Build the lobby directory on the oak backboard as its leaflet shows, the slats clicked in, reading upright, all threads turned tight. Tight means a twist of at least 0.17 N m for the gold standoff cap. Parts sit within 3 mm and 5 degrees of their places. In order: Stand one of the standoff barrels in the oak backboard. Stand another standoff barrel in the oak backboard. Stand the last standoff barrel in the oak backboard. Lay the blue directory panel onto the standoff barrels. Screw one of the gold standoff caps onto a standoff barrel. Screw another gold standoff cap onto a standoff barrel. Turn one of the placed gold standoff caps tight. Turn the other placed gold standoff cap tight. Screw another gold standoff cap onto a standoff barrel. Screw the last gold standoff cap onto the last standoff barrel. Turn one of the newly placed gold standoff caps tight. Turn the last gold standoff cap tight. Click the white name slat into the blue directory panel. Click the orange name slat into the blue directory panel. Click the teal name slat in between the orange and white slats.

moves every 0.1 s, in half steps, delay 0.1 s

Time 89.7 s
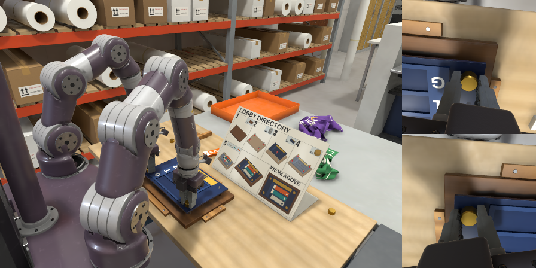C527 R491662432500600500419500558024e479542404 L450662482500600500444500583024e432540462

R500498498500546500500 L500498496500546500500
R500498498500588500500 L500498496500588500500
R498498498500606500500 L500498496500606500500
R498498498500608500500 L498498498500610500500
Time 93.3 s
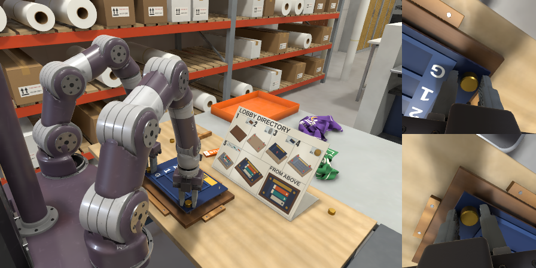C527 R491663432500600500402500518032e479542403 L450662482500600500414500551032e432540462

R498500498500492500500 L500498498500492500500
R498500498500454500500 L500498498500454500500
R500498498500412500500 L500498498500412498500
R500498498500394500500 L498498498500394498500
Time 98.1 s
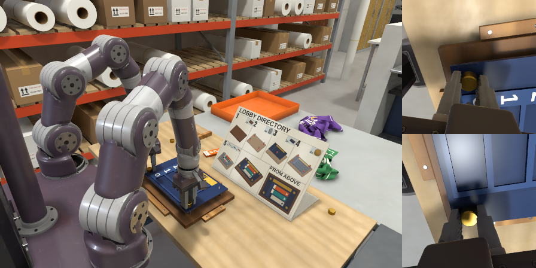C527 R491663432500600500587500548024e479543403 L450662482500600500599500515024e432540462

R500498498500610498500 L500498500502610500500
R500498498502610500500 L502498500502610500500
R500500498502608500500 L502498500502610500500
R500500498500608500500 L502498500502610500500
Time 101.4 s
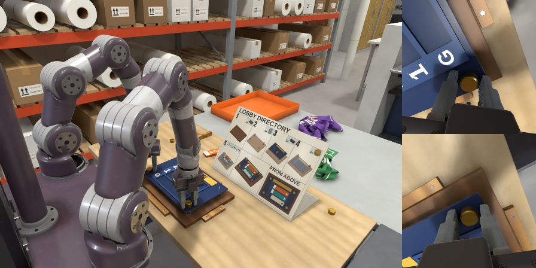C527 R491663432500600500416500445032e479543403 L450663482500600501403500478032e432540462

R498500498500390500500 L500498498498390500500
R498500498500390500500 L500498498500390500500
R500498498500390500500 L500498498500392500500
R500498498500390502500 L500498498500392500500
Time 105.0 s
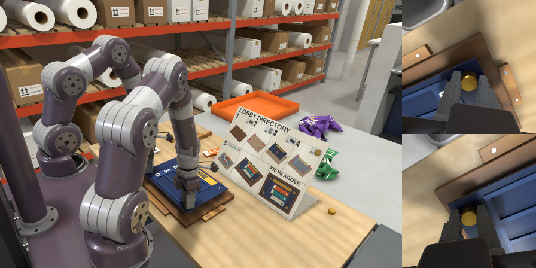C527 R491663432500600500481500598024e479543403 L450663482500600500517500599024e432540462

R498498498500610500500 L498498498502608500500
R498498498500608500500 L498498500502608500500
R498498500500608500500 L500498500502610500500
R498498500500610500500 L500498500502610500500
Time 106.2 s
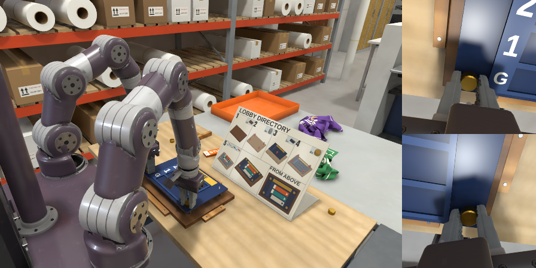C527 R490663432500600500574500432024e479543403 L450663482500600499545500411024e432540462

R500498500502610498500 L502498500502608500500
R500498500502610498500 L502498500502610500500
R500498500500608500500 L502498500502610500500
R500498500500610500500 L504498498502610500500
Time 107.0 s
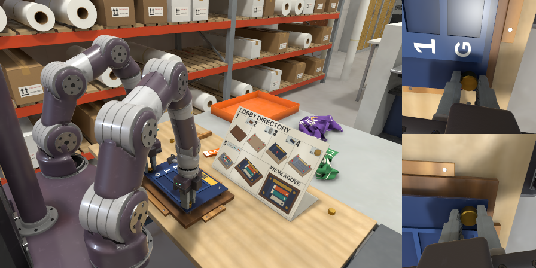C527 R490663432500600500425500433024e479543403 L450663482500600500407499464024e432540462

R500498498502610498500 L502498496502610498500
R500498498500610498500 L502498496502610498500
R500498498500602498500 L502498496500602500500
R500498498502564498500 L500498496500564500500
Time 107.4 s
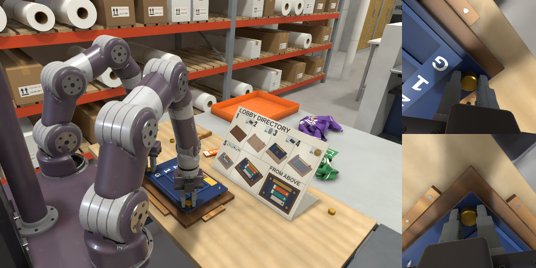C527 R491663432500600500400500508024e479543403 L450663482500600500410500543024e432540462

R500498498502522500500
hold
L500498496500500500500
R498498498500500500510 L500498496500500500510
R498498498500500500508 L500498496500500500508
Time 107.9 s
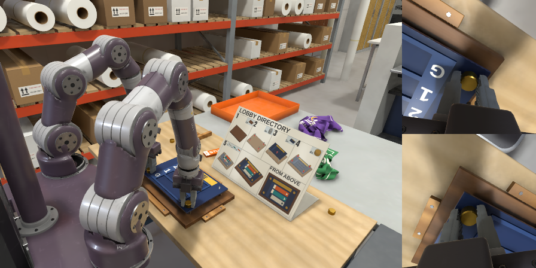C527 R491663432500600500402500518024e479543402 L450663482500600500414500551024e432540462

hold
hold
R500498498500492500500 L500498500500492500500
R500498498500454500500 L500498500500454500500
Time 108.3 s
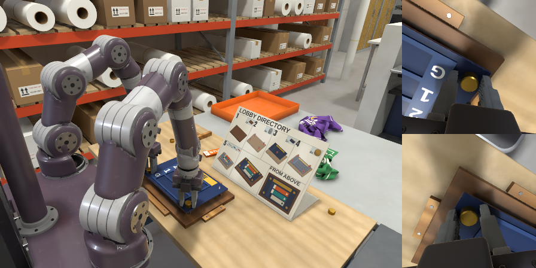C527 R490663432500600500402500517032e479543403 L450663482500600500414500551032e433540462

R500500498500414500500 L500498498500414498500
R500500498500396500500 L498498498500396498500
R500498498500392500500 L498498498500392500500
R500498498500392500500 L500498498500392500500
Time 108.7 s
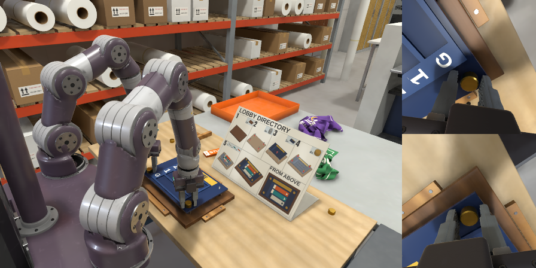C527 R491663432500600500411500455032e479543403 L450663482500600500401500489032e432540462

R500498498500392500500 L500498496500392500500
R500498498500392500500 L500498496498392500500
R498498498500392500500 L500498498498392500500
R498498498500392500500 L500498500500392500500
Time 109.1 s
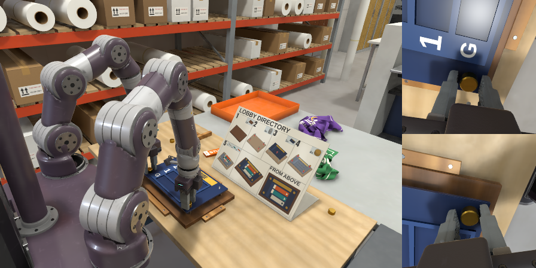C527 R491663432500600500472500404032e479543403 L450663482500600500440500420032e432540462

R500498498500392500500 L498498498500392500500
R500498498500392500500 L498498498500392500500
R500498498500392500500 L500498498500392500500
R500498498498392500500 L500498498500392498500
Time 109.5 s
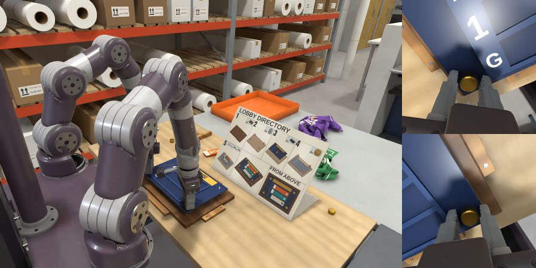C527 R490663432500600500551500414032e479543402 L450663482500600500518500402032e432540462

R500500498498392500500 L500498498500392498500
R498500498500392500500 L500498498500392500500
R500498498500392500500 L500498496498392500500
R500498498500392500500 L500498498500392498500
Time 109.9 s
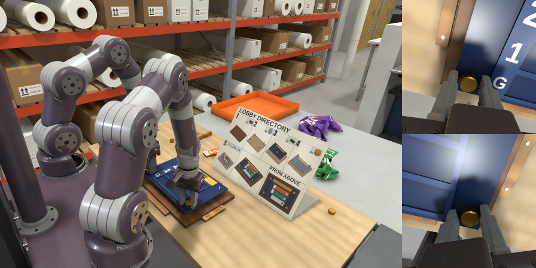C527 R490663432500600500598500479032e479543403 L450663482500600500584500446032e432540462

R500498498500392500500 L498498498500392498500
R500498498500392500500 L498498498500392500500
R500498498500400500500 L500498498498400500500
R500498498500438500500 L500498498500438500500
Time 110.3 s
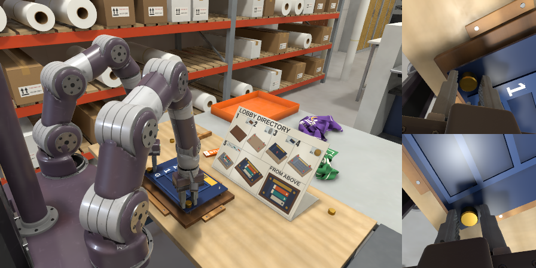C527 R491663432500600500582500557032e479543403 L450663482500600500597500525032e432540462

hold
hold
R498500498500500500468 L500498498500500498468
hold
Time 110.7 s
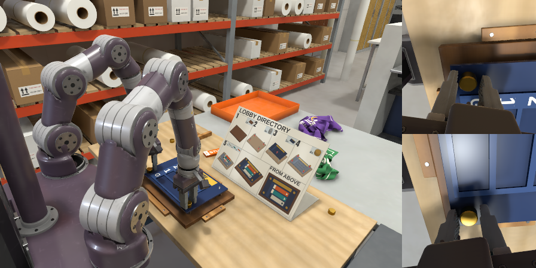C527 R491663432500600500571500571032e479543403 L450663482500600500591500542032e432540462

hold
hold
R500498498500508500500 L500500498500508500500
R500498498500548500500 L500500498500548500500
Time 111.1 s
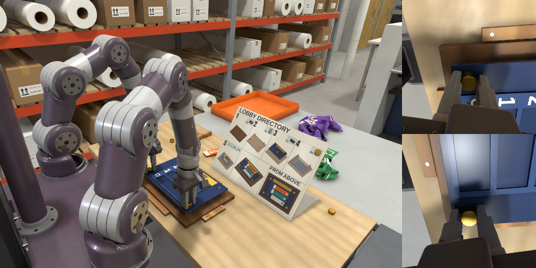C527 R490663432500600500571500571024e479543403 L450663482500600500591500541024e432540462

R500498498500588500500 L500500498500588502500
R500498498500606498500 L500500498502608502500
R500498498500608498500 L500500498502610500500
R498498498502610500500 L500500498500610500500
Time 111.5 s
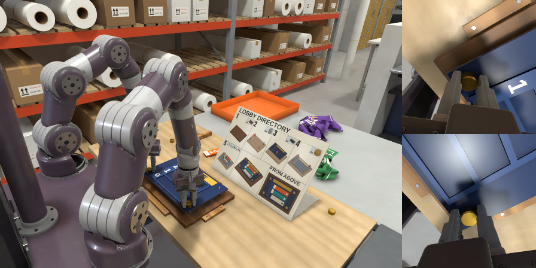C527 R491663432500600499599500513024e479543403 L450663482500600500597500477024e432540462

R498498498502610500500 L500500498500610502500
R498498498500610500500 L500500498502610500500
R498498498500610500500 L500500498502610500500
R498500498500610500500 L500500498502610500500
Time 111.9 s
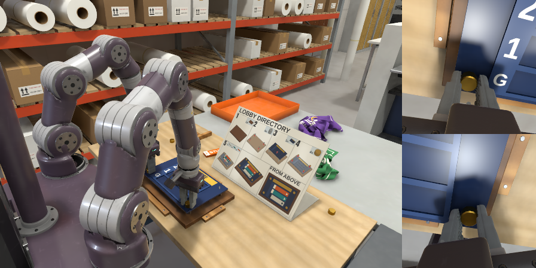C527 R491663432500600500576500435024e479543403 L450663482501600500549500413024e432540462

R498500498500610500500 L500500498502610502500
R498498498502608500500 L500500498502608502500
R498498498502608500500 L500500498502608500500
R498498498500610500500 L500500498502610500500
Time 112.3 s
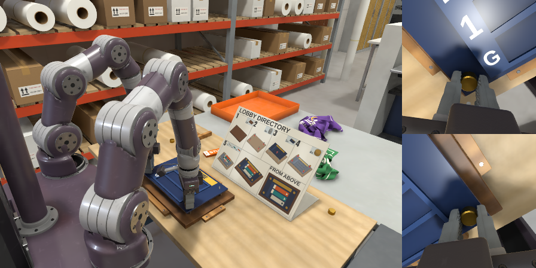C527 R491663432500600500504500400024e479543402 L450663482500600500468500405024e432540462

R500498500500614500500 L500500498502610500500
R500500498500612500500 L500500498502610500500
R500500498500610500500 L500500498502610500500
R500500498500612500500 L500500498500612500500
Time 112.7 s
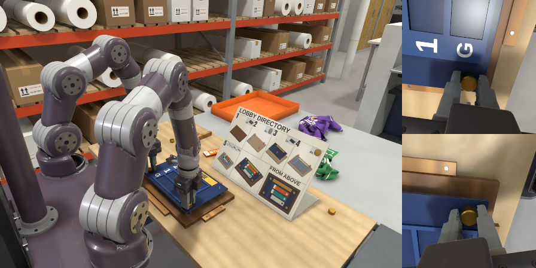C527 R491663432500600500429500430024e479543403 L450663482500600500409500459025e433540462

R500498498500608498500 L500498500500608500500
R500498498500586498500 L500498500502586500500
R498498498500558500500 L500498498502558500500
R498498498502536500500 L500498498500536500500
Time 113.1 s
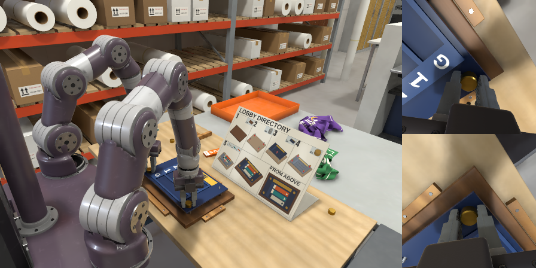C527 R491663432500600500400500492024e479543403 L450663482500600500404500527024e433540462

R498498498500520500500 L500498498500522500500
R498498498500510500500
hold
hold
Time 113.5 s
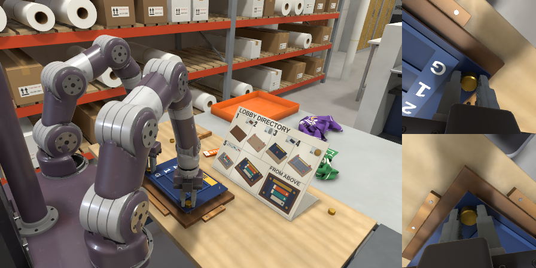C527 R491663432500600500400500505024e479543403 L450663482500600500408500540024e433540462

R498498496500502500512 L500498498500502500512
hold
hold
hold
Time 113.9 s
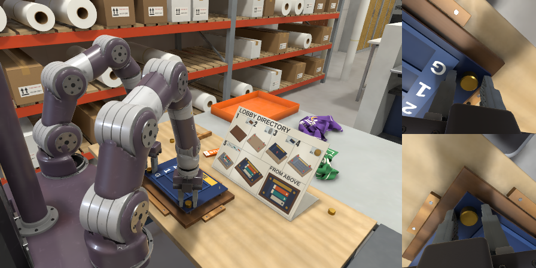C527 R490663432500600500400500506036e478543402 L450663482500600500408500540036e433540462

R500500500
hold
R500498498
hold
hold
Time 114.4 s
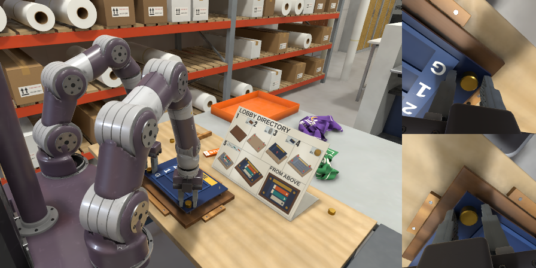C527 R490663432500600500400500506036e479543403 L450663482500600500409500540036e433540462

R504482496500482500514 L496482500500486498514
R512464493500466500500 L492466505500470498500
R527458482500462500500 L481460519500464500500
R544464471500462500500 L470464534500464500500
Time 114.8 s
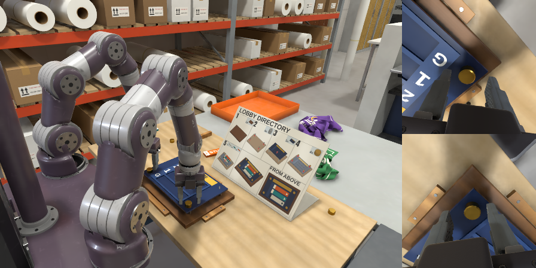C527 R494657430500600500401500486050e479539398 L448657484501600500403500524050e429536461

R558478468500462500500 L463476545500464500500
R564490468500462500500 L459488551500466502500
R566496466498462500500 L457496551500466502500
R566500464498462498500 L457498551500464500500
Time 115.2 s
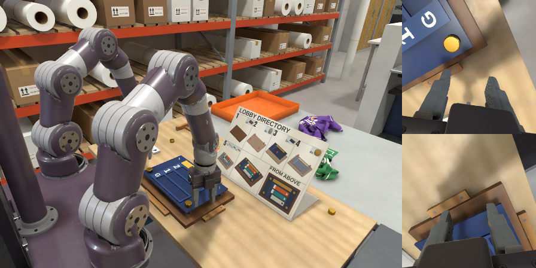C527 R507654423500600500409500458050e486537393 L440654495501600500400501497050e422535465

R564500462500460498500 L455498551500464500500
R564498462500460500500 L455498551502466502500
R566498464500462500500 L455498551502466502500
R566500464498462498500 L457498551500464502500
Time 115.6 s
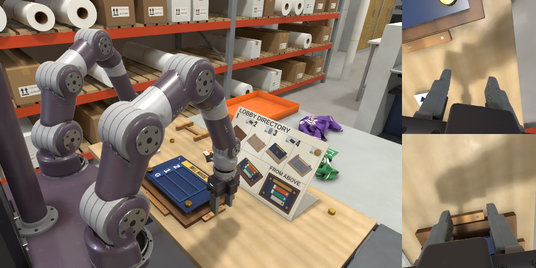C527 R521654416499600501426500433050e494538388 L430654507501600500404501471050e416537471

R566500464498462498500 L465500542500464502500
R566500466500462498500 L472500532502468500500
R566500464500462498500 L483498517502480500500
R566498462500462498500
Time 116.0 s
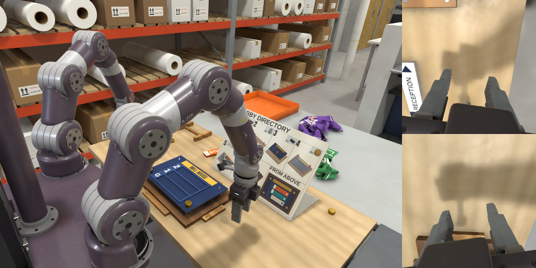C527 R535654409500600501448500415050e502541384 L424654514501600500413501450050e413539475

R566500462500460500500
R566500464500460500500
R566500466500462498500
R564498466498462498500
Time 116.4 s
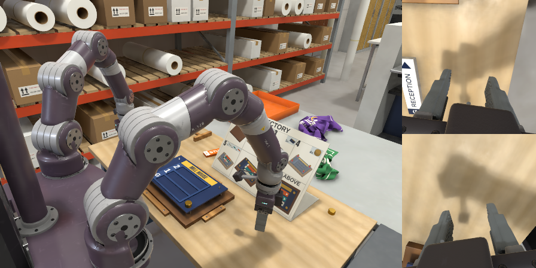C527 R550654401499600501475501403050e510544379 L424654514500600500413501450050e413539475

R564498464498462498500
R564500464500462498500
R564500464500462498500
R564500464500462498500
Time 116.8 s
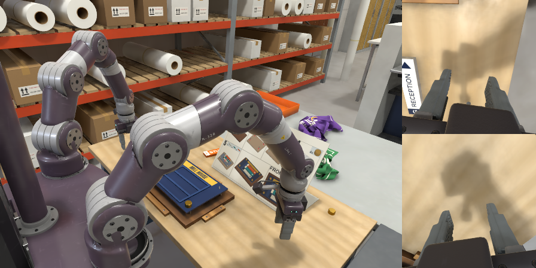C527 R564654394500600500505500400050e517549375 L424654514500600500413501450050e413539475

R564500466500462500500
R560498466500462500500
R552498470500462498500
R541498477500464498500
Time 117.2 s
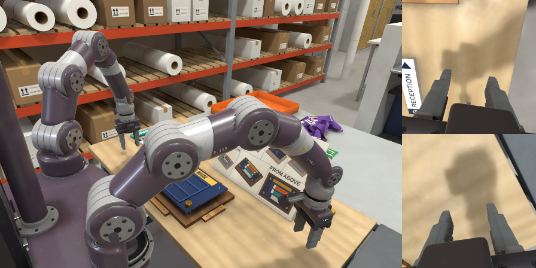C527 R577654387499600501534501406050e524556371 L424654514500600500413501450050e413538475

R521500487500472498500
R506498496500482498500
R498498500500490498500
hold
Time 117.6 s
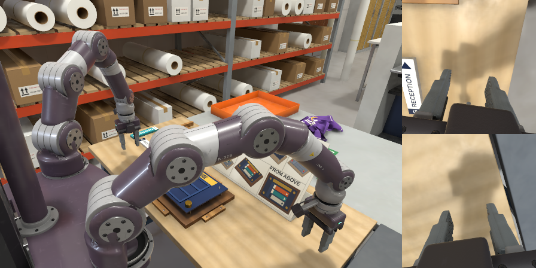C527 R580654386500600501548500412050e525557370 L424654514500600500413500450050e413538475

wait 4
L498500500
hold
L498500500
hold
hold
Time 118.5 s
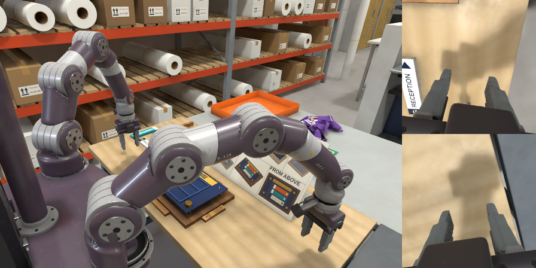C527 R580654386500600501548500412050e525557370 L424654514500600500413500450050e413539475

hold
B506501500
B516503500
R502500502 B527506500
B537508500
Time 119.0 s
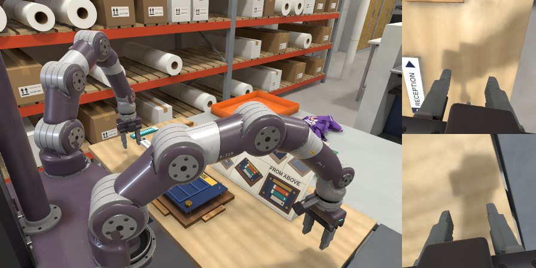C527 R584654390500600501548501412050e529557375 L428654518501600501413501450050e417539481

B546510500
B553511499
B558512499
B559512500
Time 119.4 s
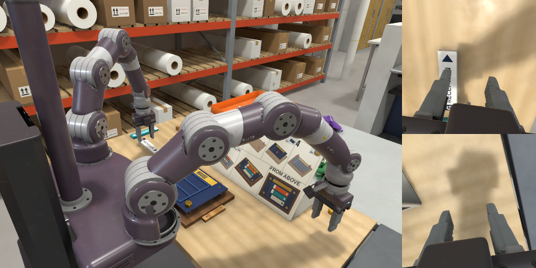C527 R599654408500600501548500412050e543557393 L443654537500600500413500450050e432539498

B559512500
B556512500
B551511500
B545509500
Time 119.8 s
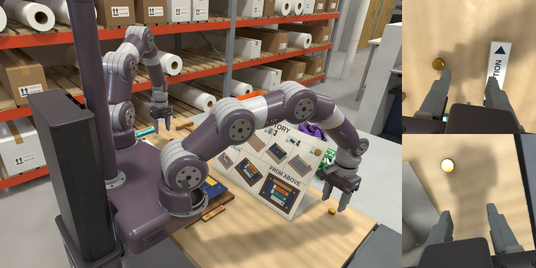C527 R615654428500600500548500412050e559557412 L459654557500600500413500450050e447539518

B537507500
B527505500
B515503499
hold
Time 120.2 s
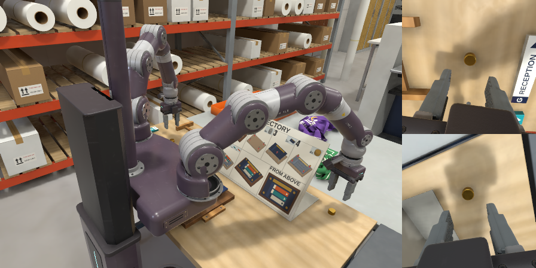C527 R623654438500600500548500412050e567557421 L467655566500600500413500450050e455538527

hold
hold
hold
hold
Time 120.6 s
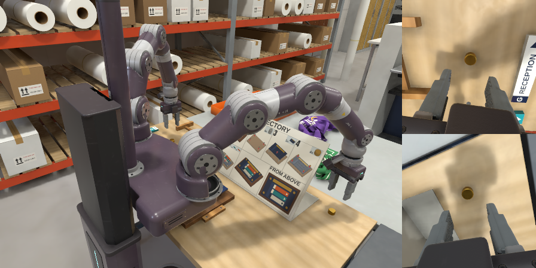C527 R622654437500600501548500412050e567557421 L467654566500600500413501450050e455539527

hold
hold
hold
R496522498 L496522496
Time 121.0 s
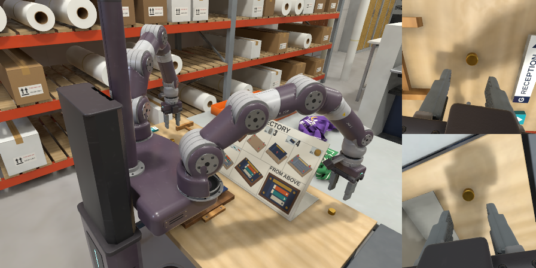C527 R622654437500600501548500412050e567557422 L467654566500600500413501450050e455539527

R494546498 L494546494
R496558500 L494560494
R496562500 L496562496
R496560498 L496560496
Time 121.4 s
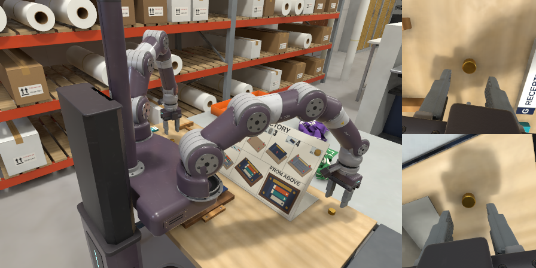C527 R622666437500600500548500412050e570564422 L466667565500600500413500450050e457547533

R498554498 L498554498
R498536498 L498536498
R498520498 L498520498
hold
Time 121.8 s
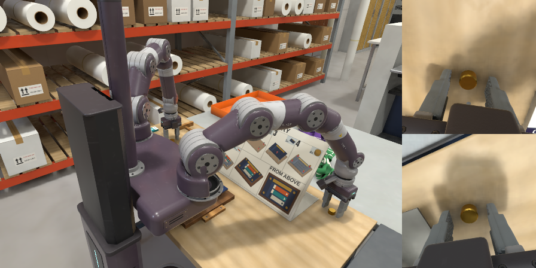C527 R621675437500600500548500412050e572571423 L466675565500600500413500450050e458553537

R500500500 L500500498
hold
R498498498500500500460 L500498500500500500460
R498498498500500500460 L498498500500500500460
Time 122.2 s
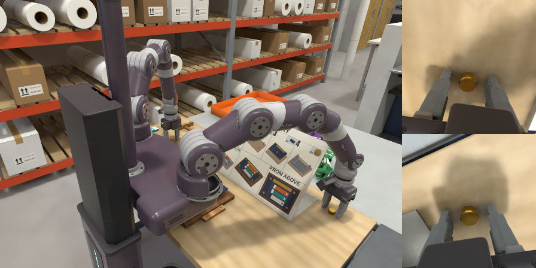C527 R621675437500600500548500412032e572571423 L466676565500600500413500450041e458554537

R500498498500500500468 L498498498500500500460
R500498500
hold
hold
R498498498
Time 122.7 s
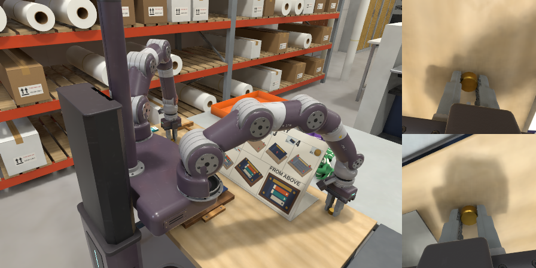C527 R621675437500600500548500412024e572571423 L466676565500600500413500450024e458554537

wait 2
R498478498 L498480500
R498454498 L498458500
R498432498 L498440498
R494422496500498500500 L500430494500498500500
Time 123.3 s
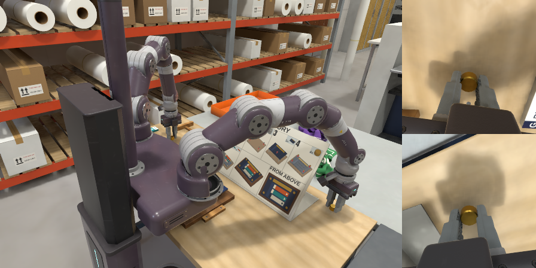C527 R621667437500600500548500412024e570565422 L466668565500600501413501450024e457548534

R481426483500486500500 L509430483498484500500
R464440470500472502500 L518438473498470500500
R449460457500466502500 L529456458498464500500
R441478450498464502500 L538474445498462500500
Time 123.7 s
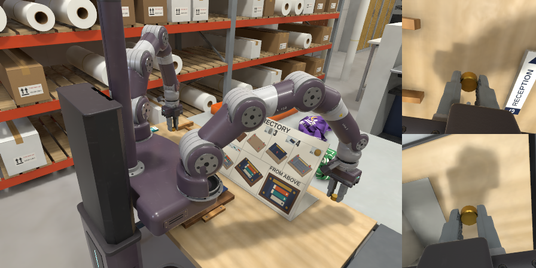C527 R615654431501600501562500422024e563551418 L470655560500600501424500435024e457537524

R438488448498464502500 L544488441500462498500
R436492446500466502500 L544496439500462498500
R434494446500466502500 L544498437498462498500
R432496446498464500500 L544496437498464498500
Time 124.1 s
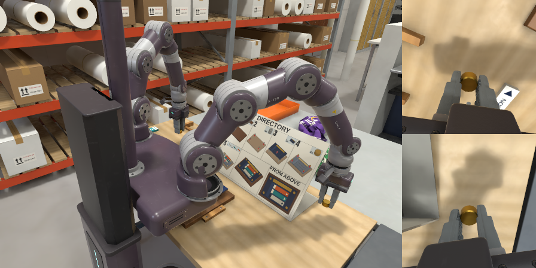C527 R601652420500600501581500441024e556542412 L480653547500600501445501416024e463534517

R432496446498464500500 L544496437498464498500
R433494450498464502500 L544498437498462498500
R430494469498466502500 L544498439498462498500
R427494491500466502500 L544498439498462500500
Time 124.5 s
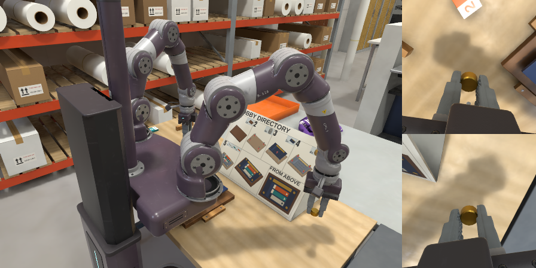C527 R587651410501600500593500464024e548536407 L489653534500600501471501404024e469532509

R437492524500464502500 L546498439498462498500
R454492555500464500500 L546496439498462498500
R468496560500464500500 L544496439498462498500
R479496551500468500500 L544498439498462498500
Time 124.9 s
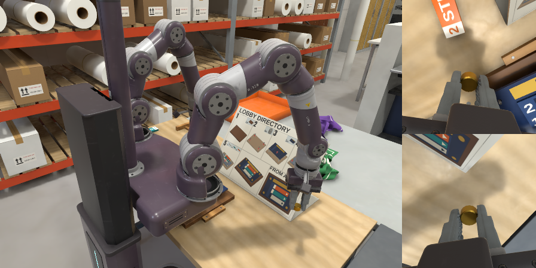C527 R576650419501600500600499490024e542532412 L500652521499600502499502400024e474532501

R490498529500480502500 L544498437496462498500
R497498508 L544496437496464498500
L544496437498462498500
L544496437498462498500
